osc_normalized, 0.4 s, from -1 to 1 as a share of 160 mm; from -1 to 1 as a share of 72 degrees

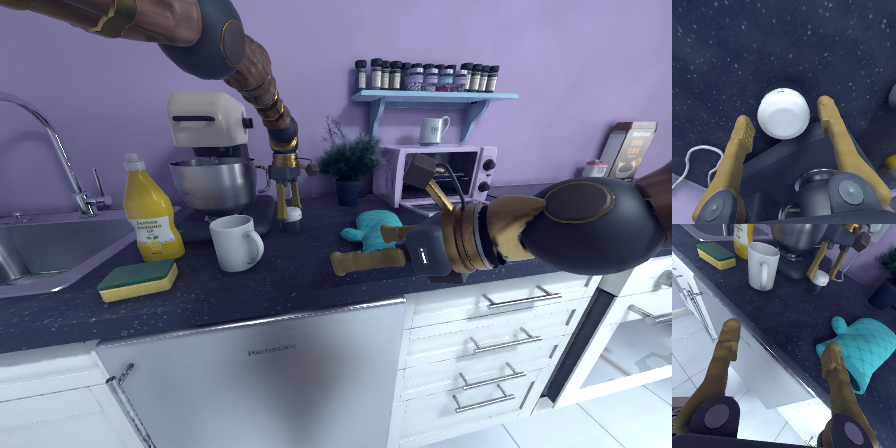R 429 174 105, 15 90 -41, 99 -16 2, 100. L 589 493 60, 0 0 -100, -93 -36 0, 80. Camera 167 52 257, 77 52 -38, 56 -83 -1

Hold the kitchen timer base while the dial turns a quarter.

[0.000, 0.000, 0.000, 0.000, 0.000, 0.000, -1.00, -0.009, -0.016, 0.177, 0.029, -0.034, 0.002, -0.60]
